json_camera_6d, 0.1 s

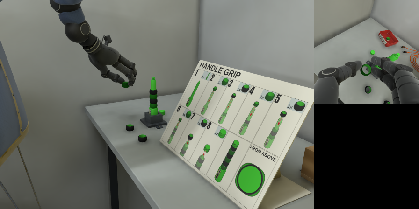R -119 -94 1085, 48 52 71, 85 -5 -53, 22, tips 0 -22 176, 15 20 177, -15 24 177. Camera 431, 0 -95 -32
{"arm": {"position": [-0.119, -0.094, 1.085], "rotation": [0.235, -0.855, 0.461, 0.847, -0.053, -0.530], "gripper": 0.022, "thumb": [0.000, -0.022, 0.176], "index": [0.015, 0.020, 0.177], "middle": [-0.015, 0.024, 0.177]}}

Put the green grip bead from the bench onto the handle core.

{"arm": {"position": [-0.109, -0.140, 1.070], "rotation": [0.235, -0.855, 0.462, 0.847, -0.053, -0.530], "gripper": 0.019, "thumb": [0.000, -0.021, 0.176], "index": [0.015, 0.021, 0.177], "middle": [-0.015, 0.021, 0.177]}}
